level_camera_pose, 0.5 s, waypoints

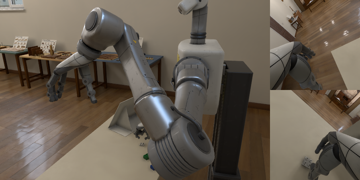R 35 867 1371, 0 100 0, -96 0 28, 18, tips 16 27 122, 18 75 123, 7 47 80, -11 43 71. L -182 250 631, 0 100 0, 97 0 -24, 104, tips 9 10 133, 25 -112 135, 6 -113 135, -11 -113 131. Base. Camera 917, -1 34 94, 100 2 0
R509717593500600500404500528018t500500500i500500500m500500500r500500500 L454563408500600500597500476104t500500500i500500500m500500500r500500500 B500500500

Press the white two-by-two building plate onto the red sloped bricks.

R509721592500600500404500528018
